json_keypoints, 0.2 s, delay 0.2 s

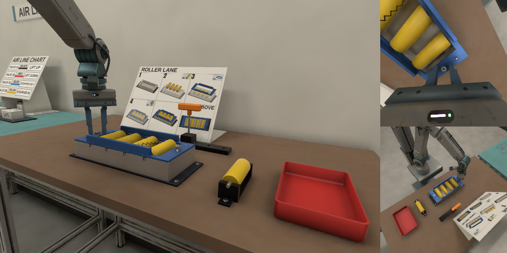R 475 150 69, -1 0 -100, -77 64 0, 27. Base. Camera -3 -352 239, 90 38 -24, 39 -92 2
{"arm": {"points": [475.7, 150.3, 188.6, 493.0, 135.2, 68.5, 457.2, 165.1, 68.6]}, "base": [0.0, 0.0, 0.000]}

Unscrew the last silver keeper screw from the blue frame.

{"arm": {"points": [475.7, 150.6, 188.4, 485.1, 146.8, 68.5, 466.7, 154.7, 68.4]}}
